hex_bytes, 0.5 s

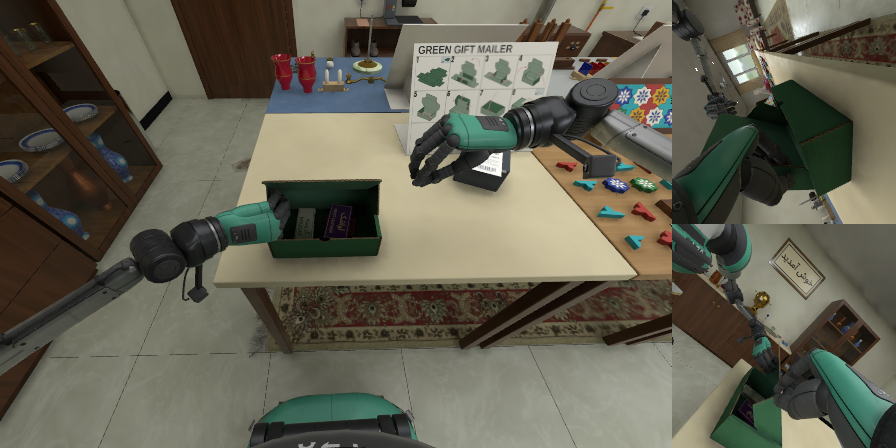R 146 273 323, -55 84 3, -84 -54 -7, 0, tips 15 40 125, 21 53 126, 4 53 126, -13 52 122, -27 54 110. L -122 381 352, 11 34 93, -99 -1 12, 0, tips 15 -34 123, 21 -46 124, 4 -47 125, -12 -50 120, -27 -49 108. Base. Head -3 43. Camera 1283, 1 77 63, 100 -1 0

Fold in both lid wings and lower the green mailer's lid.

6D3C2B9C1809ACBBB4FFF80685B7DC7FC7D47E77FC7E87EB800800800800800800800800800800800800FFF800800800800800800800800800800800800800800800800800800800800
